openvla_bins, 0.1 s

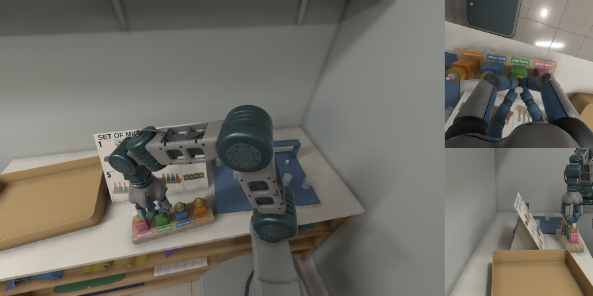R -223 206 617, 0 72 70, -94 -25 25, 11, tips 0 -15 156, 14 0 156, 0 15 157, -16 0 156. Base. Camera 717, 0 -72 -70

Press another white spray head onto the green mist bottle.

128 128 128 128 128 128 0 128 128 128 128 128 128 128 128 128 128 128 128 128 128 128
